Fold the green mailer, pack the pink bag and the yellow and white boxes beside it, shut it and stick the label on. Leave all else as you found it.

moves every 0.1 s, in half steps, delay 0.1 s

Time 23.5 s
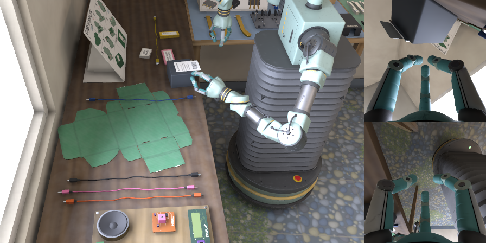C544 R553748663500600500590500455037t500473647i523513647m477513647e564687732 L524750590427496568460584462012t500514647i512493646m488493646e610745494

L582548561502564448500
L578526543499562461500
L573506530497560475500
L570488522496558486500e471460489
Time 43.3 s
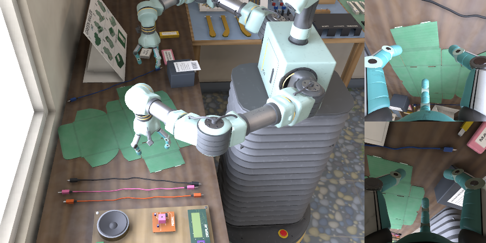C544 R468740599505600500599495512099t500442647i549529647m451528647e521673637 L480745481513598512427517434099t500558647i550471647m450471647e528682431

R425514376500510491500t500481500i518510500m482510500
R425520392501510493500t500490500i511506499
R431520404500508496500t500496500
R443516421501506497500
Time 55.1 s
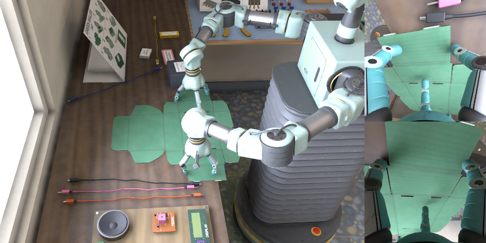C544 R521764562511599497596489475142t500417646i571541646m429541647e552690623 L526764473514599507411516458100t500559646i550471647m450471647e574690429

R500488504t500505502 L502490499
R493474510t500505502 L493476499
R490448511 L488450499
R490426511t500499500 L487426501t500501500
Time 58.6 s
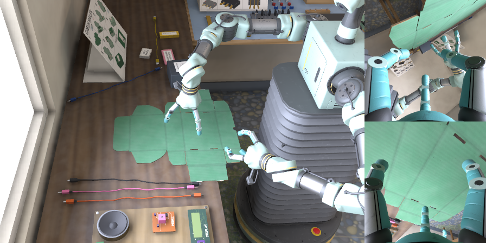C544 R512754522497600500599503510142t500418647i571541646m429541647e547684584 L559750486448533579416497446070t500543646i537479646m462479647e640708396

L534546564515496513500e521600530
L532560582e498604538
L525560581
L515538559
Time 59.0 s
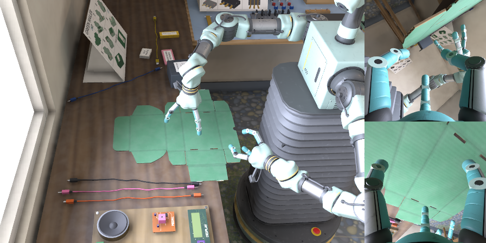C544 R512754522497600500599503510142t500418647i571541646m429541647e547684584 L564758497444523580417497444070t500543646i537479646m463479647e641724401

hold
hold
hold
L503498501
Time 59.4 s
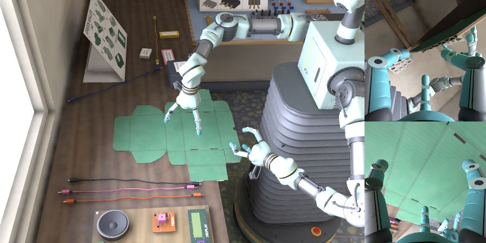C544 R512754522497600500599503510142t500418647i571541646m429541647e547684584 L565761502444523580417496444070t500543646i537479646m462479647e640727403

R501502502
R501526502
R502552504 L499498503
R504562503 L477498508
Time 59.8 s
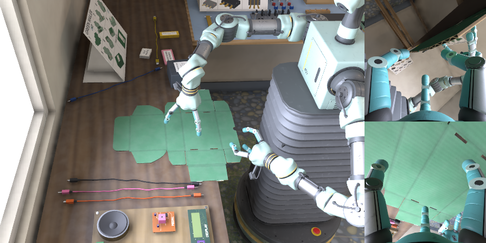C544 R512758522497600500599503510142t500418647i571541646m429541647e547686583 L565762502445523580417496444070t500543646i537479646m462479647e640727403

R504558503 L454496515501500497500
R501544502 L445482515506496489500
R502534504 L451468509509490476500
R502520504 L461452503509486467500
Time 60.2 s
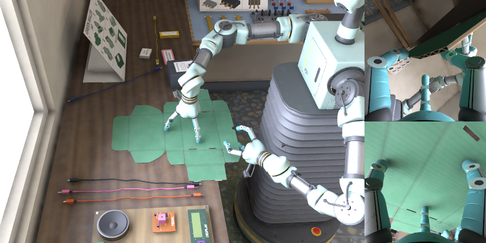C544 R511766522497600499599503510142t500418647i572542646m429542647e547691583 L557760504444524580418503442071t500543646i539478646m462479647e630725403

Ri499499501 L465446496510484464500i498501500
L463444495506486471500i495502500
L456448496501490479500i491503500
L450454497498494486500i488505500
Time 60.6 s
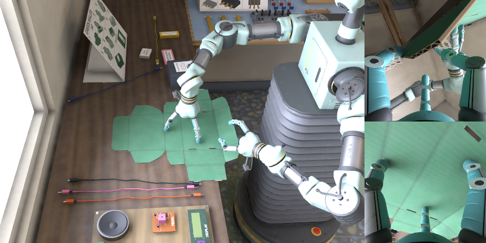C544 R511766522498600500600502510142t500418647i572542646m429542647e547692582 L552752503443531576425519436076t500543646i545475647m462479647e620713401

R504516505500500504500i498498501 L443462496495496489500i487506500
L437472497495496489500i487507499
Ri498498502m501498500 L432484496495494489500i488508499
L434498496498490486500i489508499
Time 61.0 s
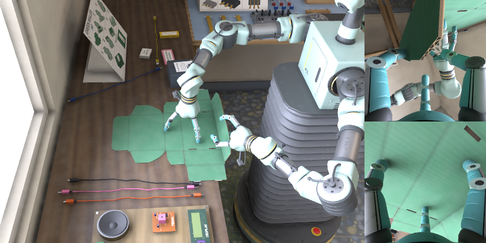C544 R512766522498600500599502510142t500418647i572542646m428541646e547692582 L542747502444537574428523434071t500543646i538476647m462479647e610703402

Ri497498502 L436510495498486481500
L441520492500480476500i492507499
L446526492501478473500
Rm502498501 L462522494500482480500i494508498
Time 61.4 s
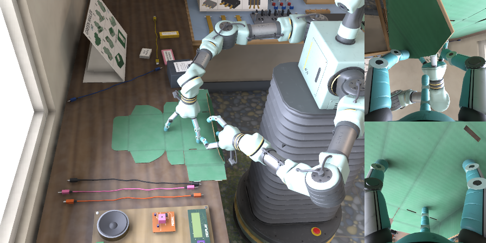C544 R512766522498600500599502510142t500418647i572541647m428541646e547691582 L532750501443545569438532428069t500543646i534477647m462479647e602699406

R504516503
Ri497498501m502498502 Li498507499
Rm503498502 Li499507499
Li500507500
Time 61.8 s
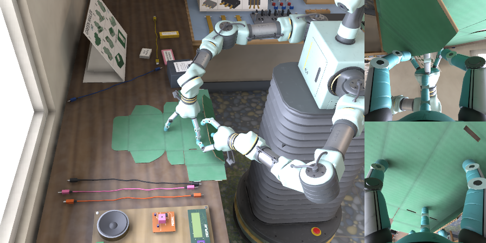C544 R512766522498600500599502510142t500418647i572541646m428541646e547691582 L530752501443548566443535426067t500543646i532479646m462479647e600698407

Ri496498502 Li501507500
Rm503498502 Li502507500
Li503507500
Li504507500
Ri495497502
Li505506500
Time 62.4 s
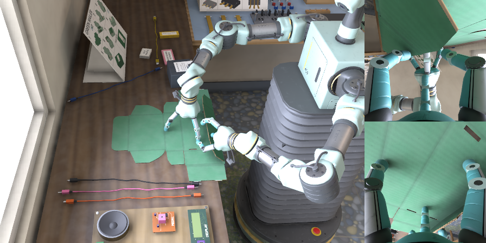C544 R512766522498600500600502510142t500418647i572541646m428541647e547692582 L530752501442548566443535426068t500543646i534479646m462479647e600698407

Li506506500
Rm503498502
Li506506500
Ri494497503m504498502 Li507506500
Rm504498501 Li507506501
Li508506501
Li508506501
Ri493497503
Li509506500
hold
L503502501499502503500
Ri492497503m504498502 L520490504498510514500i509506501
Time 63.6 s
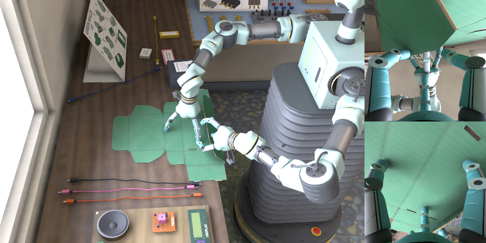C544 R512766522498600500599502510142t500418647i572541646m429541646e547691582 L530751500442548566443535426069t500543646i536479646m462479647e600698407

L542476509497520528500
L563472512498522534500i506504501
Ri492496503 L575480514501520530500i504503500
Rm505498502 L580496511502514523500i501501500
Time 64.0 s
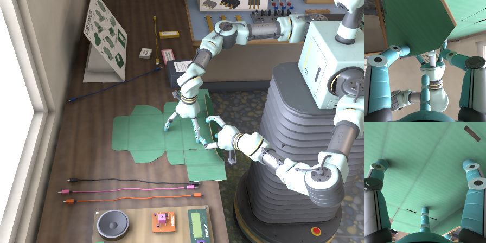C544 R512766522498600500599502510142t500418647i572542646m428541646e547691582 L537748502443540572432527431072t500543646i544483647m462479647e608702403

L577508508504508518500i498499500
L556510507503504512500i495497499
Ri491496503 Li494496499
Rm505497503 Li495496499
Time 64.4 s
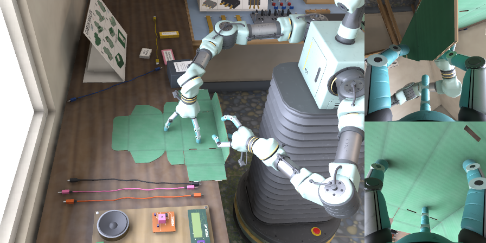C544 R512766522498600500600502510142t500418647i572541646m428541646e547691582 L548749503443533575427521435071t500543646i541482647m462479647e617709401

Li497497500
Ri491496504
Rm506497502
hold
Ri490495504
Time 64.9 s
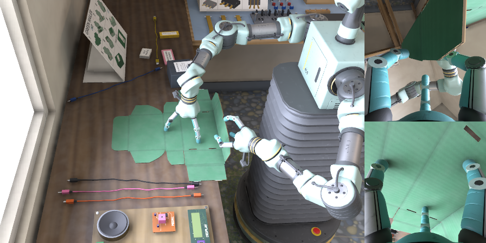C544 R512766522498600500599502510142t500418647i572541646m429541646e547691582 L549749503443533575427521435070t500543646i537478646m462479647e617710401

L499502503
hold
hold
hold
Rm506497503
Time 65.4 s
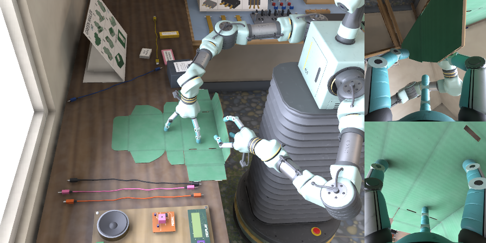C544 R512766522498600500600502510142t500418647i572541646m428541646e547691582 L548749503443533575427521435070t500543646i537478646m462479647e617710401

Ri489495504
Rm507497503
R502502504t500509500i489494501m510495501 L502482504496500497500t500509500i508496500m493495500
R501474506497502504500t500512500i488493500m511494500 L503456507491498491500t500517500i515492500m486491500
R497444508496504502500t500511500m511494501 L504430509486498484500t500524500i520488500m480488500e463416497
R488424517488514499500t500508500i489494500m510494500 L506432513480496476500t500517500i515491500e450402506
R477426526480526490500t500506500i489494500m510494500 L506458517471494465500
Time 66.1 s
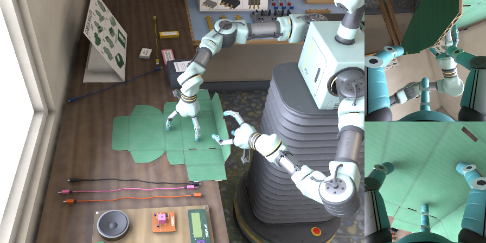C544 R511761523498600499600502508123t500430647i560534646m439535647e547687585 L548742504444540573429522434108t500563647i553469647m447469647e612699401

R465440538470538483500t500505500i489494500m509495500 L506484522462494456500
R452452549463550478500t500505500i489494500m510494500 L500500524452492445500
R443462558457558474500t500507500i490494500m510494500 L496506524445490439500
R440466561452564472500t500508500i495497500m509495500 L494508525441490435500
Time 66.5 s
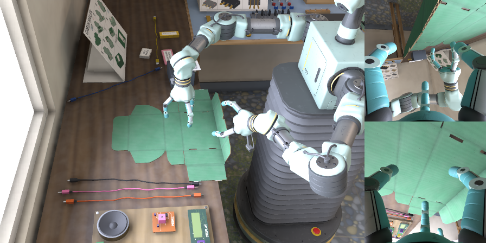C544 R505751528505598481599492486100t500437647i547527646m451528647e547688596 L549740506456567559437524426119t500568647i558466647m442466647e594678411

R441468563451564470500t500509500i496498500m504498500 L495508527441488435500
R441468563451564470500t500509500m503498500 L495508527440488433500
R443468562451564470500t500498500i497498500m502499500 L496508529442486432500
R443470562451566470500t500508499i484490497m517490497 L497526528446488437500
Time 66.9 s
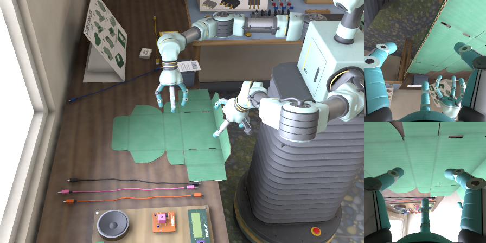C544 R494746538509587451584467457084t500448647i542525646m457525647e548694608 L548744509484595528450516415120t500568646i558466647m441466647e576654437

R440470561449566471500t500504500i500499500m501500500 L502552528455490446500e417516645
R442470560449566471500i504502501 L509580520469494462500e431566594
R441470558451566470500i508505501 L517594512484496479500e449586551
R443470558451568470500 L520586504
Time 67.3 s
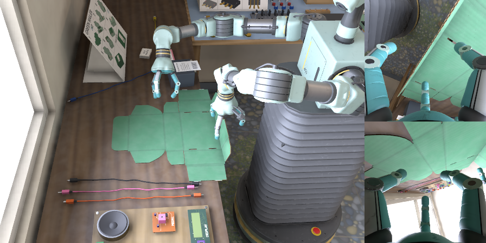C544 R484741548498568426556439443077t500452647i540522647m461523647e551702618 L548753513512599503458507409120t500568646i558466647m441466647e564659456

R447468556451566470500 L518564500
R447490551453564471500 L513542500500500500500
R448522544457558474500 L509528500
R455572527469542481500 L504518500
